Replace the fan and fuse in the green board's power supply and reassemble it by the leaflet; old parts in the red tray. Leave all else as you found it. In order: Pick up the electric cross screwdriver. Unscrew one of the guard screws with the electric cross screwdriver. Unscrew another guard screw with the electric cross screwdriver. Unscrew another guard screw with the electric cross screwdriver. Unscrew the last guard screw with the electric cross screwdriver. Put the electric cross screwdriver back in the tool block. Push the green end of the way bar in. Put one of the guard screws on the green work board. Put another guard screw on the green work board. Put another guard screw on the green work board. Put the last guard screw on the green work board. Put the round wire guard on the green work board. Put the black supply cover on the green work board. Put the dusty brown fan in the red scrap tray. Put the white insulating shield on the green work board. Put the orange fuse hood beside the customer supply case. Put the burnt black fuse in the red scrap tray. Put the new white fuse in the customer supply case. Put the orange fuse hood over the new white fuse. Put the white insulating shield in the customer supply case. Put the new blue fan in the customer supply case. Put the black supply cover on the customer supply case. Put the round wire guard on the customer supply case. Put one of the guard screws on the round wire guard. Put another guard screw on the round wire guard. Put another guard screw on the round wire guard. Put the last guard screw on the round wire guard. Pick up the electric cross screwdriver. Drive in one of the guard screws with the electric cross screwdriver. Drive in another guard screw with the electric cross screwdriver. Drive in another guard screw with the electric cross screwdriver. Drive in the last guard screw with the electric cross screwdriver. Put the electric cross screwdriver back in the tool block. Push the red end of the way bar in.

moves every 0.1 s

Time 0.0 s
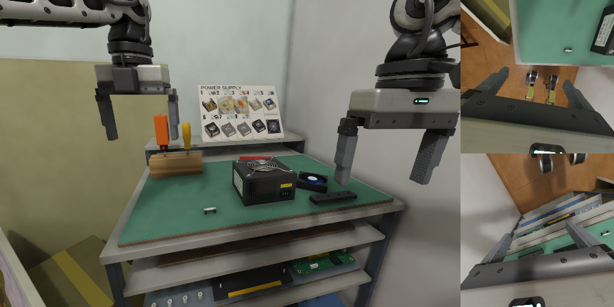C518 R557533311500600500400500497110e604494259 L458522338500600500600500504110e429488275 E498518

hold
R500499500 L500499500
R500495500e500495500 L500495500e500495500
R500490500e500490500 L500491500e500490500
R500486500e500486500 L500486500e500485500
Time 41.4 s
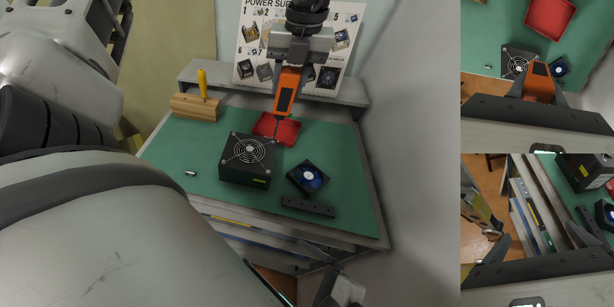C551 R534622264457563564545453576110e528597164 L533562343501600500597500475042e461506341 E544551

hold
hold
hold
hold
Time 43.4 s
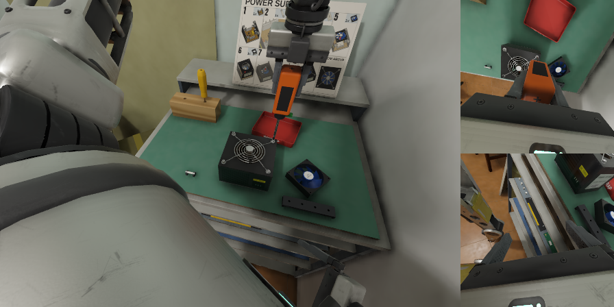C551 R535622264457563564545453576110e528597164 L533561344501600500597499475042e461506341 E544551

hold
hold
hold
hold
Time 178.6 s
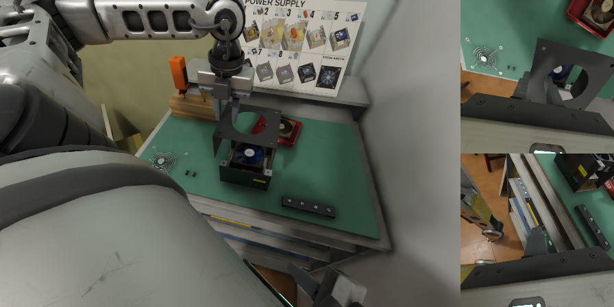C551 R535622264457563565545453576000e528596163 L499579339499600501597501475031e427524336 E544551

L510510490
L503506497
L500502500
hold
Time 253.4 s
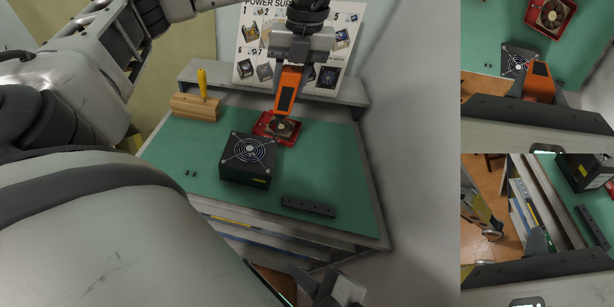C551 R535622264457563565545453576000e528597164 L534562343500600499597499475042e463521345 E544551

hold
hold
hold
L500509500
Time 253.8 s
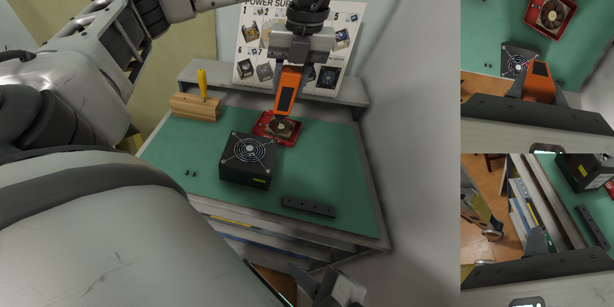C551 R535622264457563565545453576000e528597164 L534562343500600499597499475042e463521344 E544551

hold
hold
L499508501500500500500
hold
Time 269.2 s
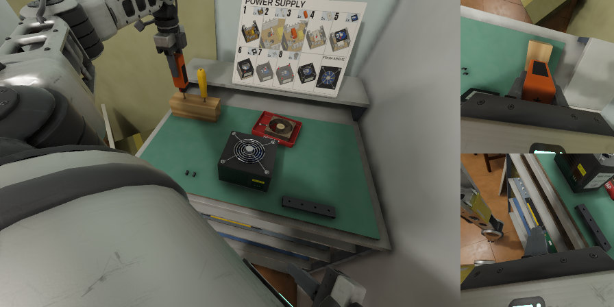C551 R535622264457563565546453576000e529596163 L456582406502600500526500596042e431529338 E544551

L500506500
hold
hold
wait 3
L501498501
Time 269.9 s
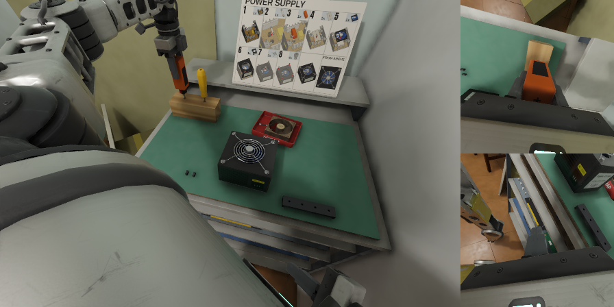C551 R535622264457563565546453576000e529596163 L456583406502600500526499596042e431529338 E544551

hold
hold
L501498500
hold
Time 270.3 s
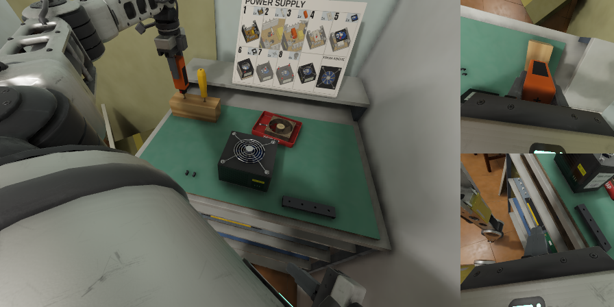C551 R535622264457563565546453576000e529596163 L456583406502600500526500596042e431529338 E544551

R500500500500500500540 L501499500500500500533
R500500500500500500540
R500500500500500500540
R500500500500500500526
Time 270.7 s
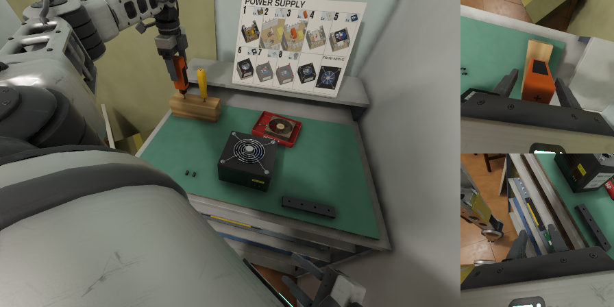C551 R534622264457563565546453576043e529596163 L456582406502600500526500596075e431529338 E544551

hold
hold
L500498500
L499486500
L500472500
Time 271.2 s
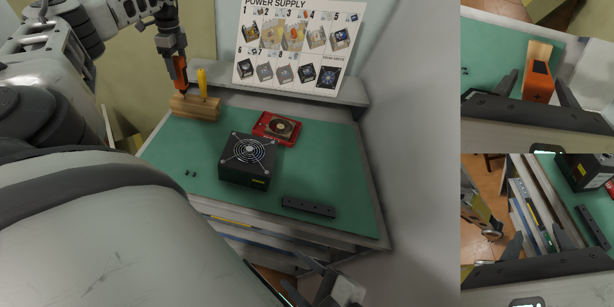C551 R534622264457563565546453576060e529596163 L456580406502600500526500596075e431528338 E544551

L500463500
L500460499
L500465493
L500474485
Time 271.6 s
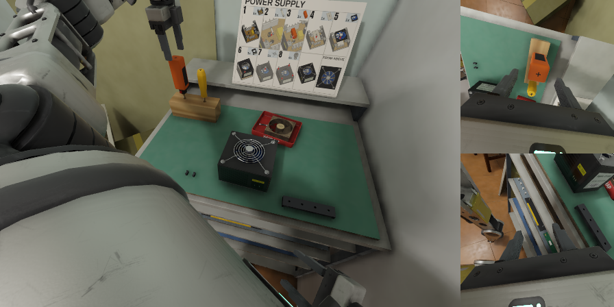C551 R534622264457563565546453576060e529596163 L456564405502600500527500596075e432524338 E544551

L500486473
L501496464
L501500466
L501501474
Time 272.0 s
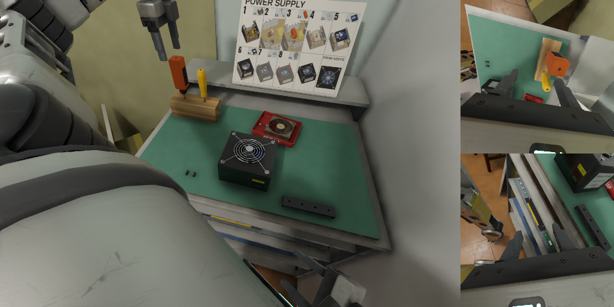C551 R535622264457563565546453576060e529596163 L456560392502600501526499596075e420526332 E544551

L501501486
L500500495
L500500499
hold
hold
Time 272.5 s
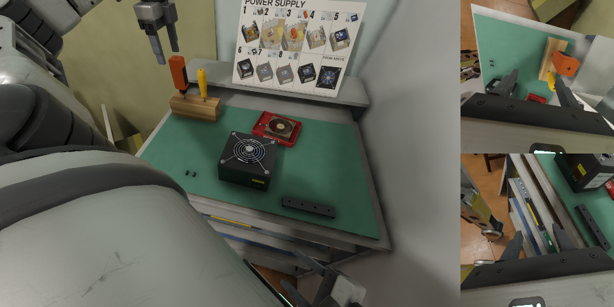C551 R534622264457563565546453576060e529596163 L456560388502600500526500596075e418526330 E544551

hold
hold
L500501501
hold
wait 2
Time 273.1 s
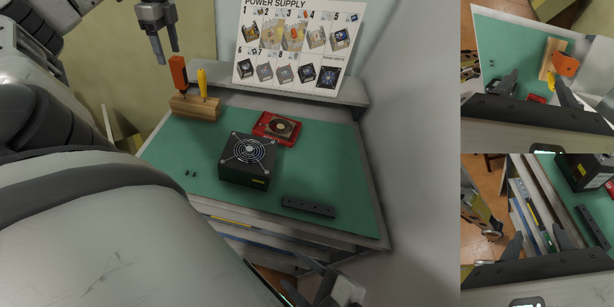C551 R534622264457563565546453576060e529596163 L456560388502600500526500596075e418526330 E544551

hold
hold
hold
hold
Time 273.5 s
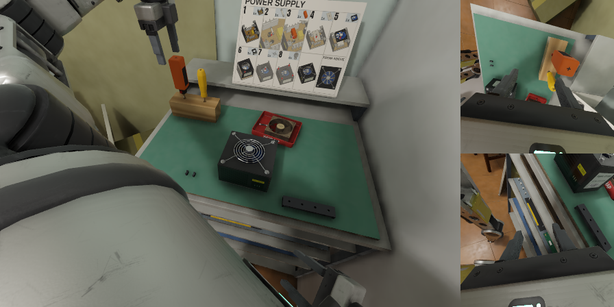C551 R534622264457563565546453576060e529596163 L456560388502600500526500596075e418526330 E544551

hold
hold
hold
hold
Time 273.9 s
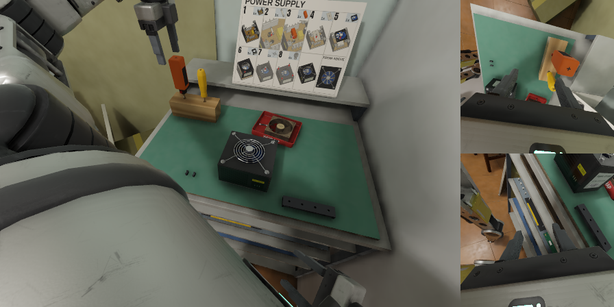C551 R534622264457563565546453576060e529596163 L456560388502600500526500596075e418526330 E544551

done
